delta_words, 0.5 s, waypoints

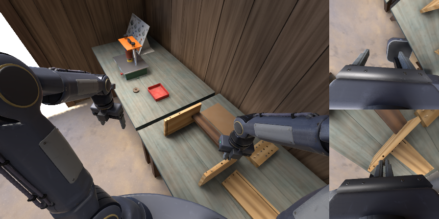R 259 611 270, 1 100 0, 98 -1 -20, 6. L -227 560 399, -1 100 0, 98 1 -21, 86. Base. Head 12 49. Camera 841, 0 76 65, 100 0 0

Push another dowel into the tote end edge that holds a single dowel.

R left 3 down 16 near 2 tipaway 0 close 6 L right 0 tipaway 0 B500500500
